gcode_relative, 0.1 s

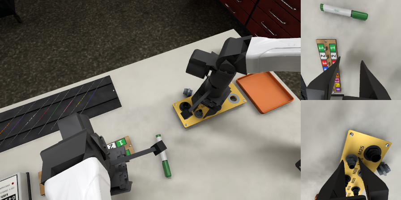R 380 -48 37, 0 0 -100, 94 34 0, 36. L 331 246 101, 0 -1 -100, -94 34 0, 51. Camera 241 217 612, 42 -23 -88, -52 -85 -3

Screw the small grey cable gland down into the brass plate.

T1 G91 G1 X0.7 Y-0.3 Z0.1 A0.0 B-0.1 C11.5 S36.2
